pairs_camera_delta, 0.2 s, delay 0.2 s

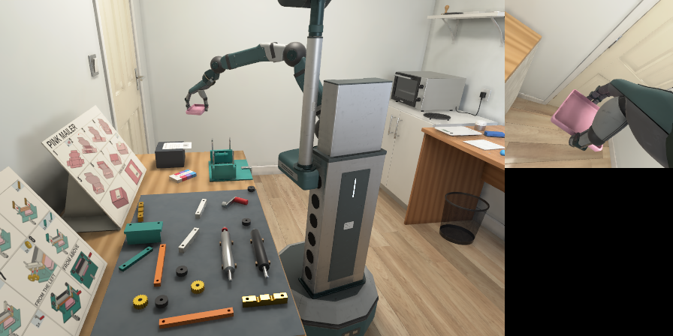R -267 -293 1593, 0 89 45, -95 -14 26, 76, tips 15 3 124, 24 94 126, 6 94 125. Base. Camera 527, 1 -92 -39

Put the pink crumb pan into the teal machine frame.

position x=+6 y=+41 z=-97 rotation rx=-2.6 ry=-5.5 rz=-1.5 grip=-14 thumb thumb_x=+0 thumb_y=+10 thumb_z=+0 index index_x=+0 index_y=-5 index_z=+0 middle middle_x=+0 middle_y=-6 middle_z=+0 | base forward=+0 left=+0 turn_left=+0.0
